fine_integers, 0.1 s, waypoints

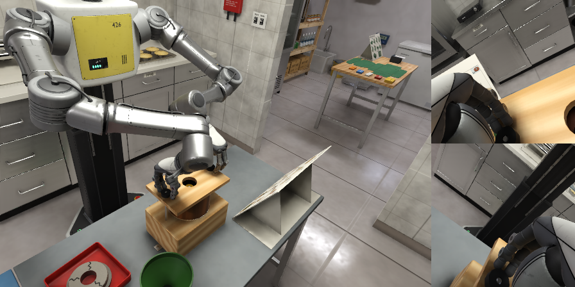R 602 -100 254, 0 2 -100, -100 1 0, 34, tips 15 26 134, 26 76 136, 6 76 135, -11 43 71. L 598 98 253, 0 -2 -100, -97 -23 1, 34, tips 14 -26 134, 26 -76 136, 7 -76 136, -11 -44 71. Base. Camera 1096 -489 865, -53 64 -56, 72 68 10
60218,-9953,25391,-22046,22190,175,3375,1452,2597,13412,2581,7599,13578,644,7587,13543,-1110,4347,7142,59848,9797,25312,24532,-19332,216,3419,1447,-2553,13388,2619,-7609,13562,690,-7575,13568,-1062,-4359,7116,0,0,0

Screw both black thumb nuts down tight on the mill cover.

60149,-10043,25285,-22367,22076,42,3374,1406,2531,13414,2581,7595,13580,644,7528,13547,-1125,4325,7079,59880,9809,25278,24842,-19173,117,3307,1461,-2539,13389,2619,-7613,13560,689,-7569,13571,-1062,-4358,7125,-52,41,0
